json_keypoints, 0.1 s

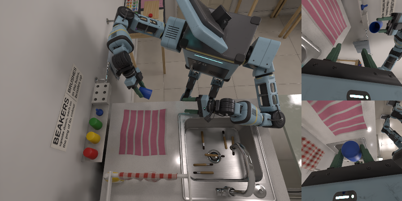R 497 -247 1188, 15 46 -88, -93 -25 -29, 50. L 444 -13 1114, 19 -92 -36, -42 -40 81, 63. Base. Camera 837 79 1975, -35 -29 -89, -46 88 -11
{"right": {"points": [479.0, -301.9, 1293.3, 529.2, -238.2, 1198.2, 464.4, -255.5, 1178.2]}, "left": {"points": [421.1, 97.0, 1157.1, 426.1, -29.6, 1148.2, 460.9, 4.0, 1080.2]}, "base": [0.0, 0.0, 0.000]}

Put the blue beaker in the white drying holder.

{"right": {"points": [491.5, -305.4, 1302.1, 542.8, -252.4, 1201.6, 482.3, -274.3, 1181.8]}, "left": {"points": [425.6, 111.4, 1145.1, 428.1, -12.6, 1119.7, 467.1, 26.3, 1061.1]}, "base": [0.0, 0.1, 0.000]}
